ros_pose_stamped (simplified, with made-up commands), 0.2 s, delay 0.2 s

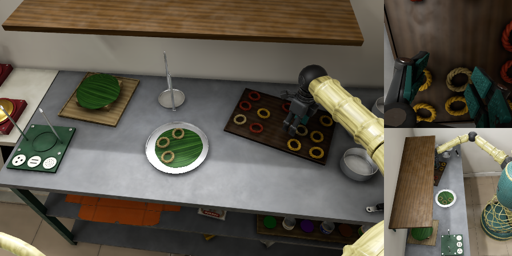R 863 -456 61, 1 1 -100, 76 -65 0, 67. Base. Camera 106 -189 958, 61 10 -78, 12 -99 -4
pose: {position: {x: 0.8627, y: -0.4559, z: 0.0608}, orientation: {x: -0.907, y: -0.421, z: -0.005, w: 0.004}}
gripper: {position: 0.0668}
base: {forward: 0.0000, left: 0.0000, turn_left: 0.000}

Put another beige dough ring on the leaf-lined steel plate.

pose: {position: {x: 0.8750, y: -0.4911, z: 0.0598}, orientation: {x: -0.894, y: -0.448, z: -0.007, w: 0.000}}
